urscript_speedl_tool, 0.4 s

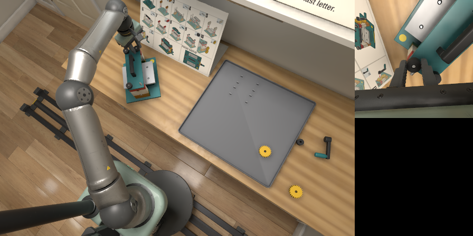R -302 820 590, 0 100 0, -63 0 -77, 26. Base. Camera 958, -13 95 29, 99 14 0

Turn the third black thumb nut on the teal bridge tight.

speedl(in_tool([-0.001, -0.001, 0.000, 0.00, -0.01, -1.48]), a=5)
rq_move(160)
set_base([0.000, 0.000, 0.000])
